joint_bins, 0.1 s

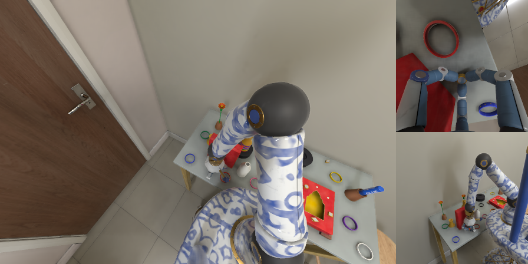R joints -42 34 10 137 -49 11 -21, 271 240 13, 7 0 -100, -49 87 -3, 16, tips 0 -17 132, 14 8 132, -13 7 132. Torso joints 535. Base. Camera 2 185 766, 49 27 -83, 48 -88 0

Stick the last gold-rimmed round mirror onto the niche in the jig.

148 116 151 130 145 143 112 1 128 128 128 128 128 128 128 128 128 128 128 128 128
